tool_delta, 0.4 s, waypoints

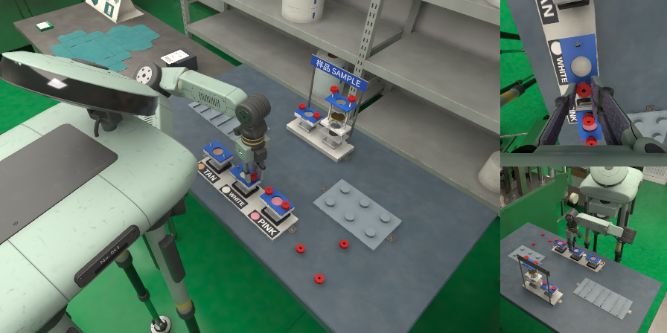R 7 797 710, 0 100 0, 83 0 56, 24. Base. Camera 899, 0 73 68, 100 0 0

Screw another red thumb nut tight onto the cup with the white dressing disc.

R500500502500500511492
